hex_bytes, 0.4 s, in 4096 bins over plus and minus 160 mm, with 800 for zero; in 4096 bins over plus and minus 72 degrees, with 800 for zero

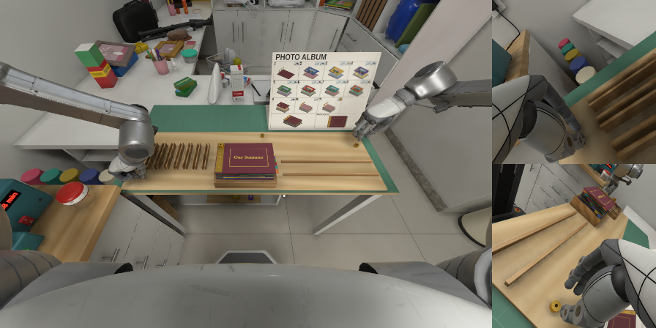R 464 467 461, -1 100 0, -98 -1 -21, 22, tips 15 32 134, 25 70 136, 7 70 136, -11 43 71. L -387 514 304, 0 100 1, 100 0 0, 0, tips 17 -42 133, 18 -62 134, 7 -47 79, -11 -44 69. Base. Head 0 55. Camera 538, 0 82 57, 100 0 0

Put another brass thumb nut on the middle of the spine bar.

7FB7FC8C1800800800C92800800800800800800800800800800800800800800800800800800F84800800800800800800800800800800800800800800800800800
